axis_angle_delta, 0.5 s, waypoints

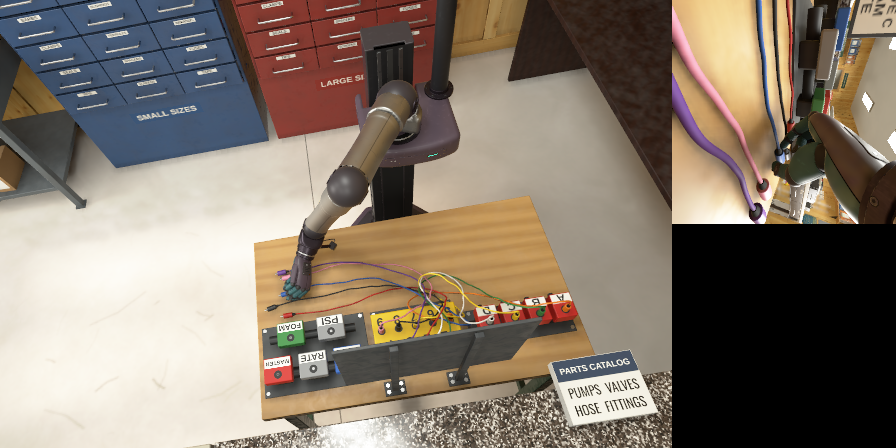R 405 -420 14, 14 -75 -64, 98 18 0, 11, tips 15 28 125, 15 65 125, 6 43 74, -10 41 66, -21 39 59. Base. Camera 1012 -174 1408, -51 -4 -86, 12 99 -12

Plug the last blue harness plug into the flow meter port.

position: 0.1 0.0 0.0; rotation: 0.93 0.31 -0.19 0.9; gripper: 0.3; thumb: 0.0 0.6 0.0; index: 0.0 -0.4 0.1; middle: 0.0 0.0 -0.1; ring: 0.0 0.0 0.0; little: 0.0 0.0 0.0
base: 0.0 0.0 0.0
